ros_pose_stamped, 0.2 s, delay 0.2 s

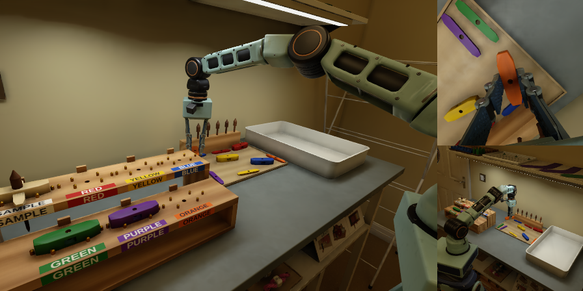R 696 -159 80, 1 0 -100, 79 62 1, 25. Base. Camera 224 499 409, 46 -81 -36, -85 -52 7
pose: {position: {x: 0.6957, y: -0.1590, z: 0.0798}, orientation: {x: 0.437, y: 0.899, z: 0.002, w: 0.002}}
gripper: {position: 0.0251}
base: {forward: 0.0000, left: 0.0000, turn_left: 0.000}

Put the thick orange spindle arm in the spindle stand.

pose: {position: {x: 0.6620, y: -0.1054, z: 0.1708}, orientation: {x: 0.540, y: 0.842, z: 0.000, w: -0.001}}
gripper: {position: 0.0004}
